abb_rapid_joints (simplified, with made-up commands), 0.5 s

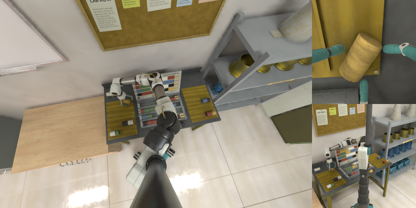R joints 61 46 -81 75 -112 80 -73, 537 -308 28, -6 -14 -99, 24 -96 12, 75, tips 0 -44 200, 38 22 200, -38 22 199. Torso joints 511. Base. Head -57 68. Camera 8 -57 1182, 20 -31 -93, -84 -55 0
MoveAbsJ [61.2,46.3,-81.3,74.9,-111.9,80.0,-72.8], v10, fine, tool0;
g_MoveTo 75.2;
Set_thumb [0.0,-44.1,199.6];
Set_index [38.1,21.8,199.7];
Set_middle [-38.1,21.8,199.5];
Set_torso [510.7];
Set_base [0.0,0.0,0.0];
Set_head [-56.8,67.9];

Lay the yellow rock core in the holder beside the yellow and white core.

MoveAbsJ [61.0,46.3,-81.3,74.7,-112.0,79.6,-72.9], v10, fine, tool0;
g_MoveTo 62.3;
Set_thumb [0.0,-36.1,199.6];
Set_index [30.1,17.8,199.7];
Set_middle [-31.1,17.8,199.5];
Set_base [0.1,0.1,0.0];
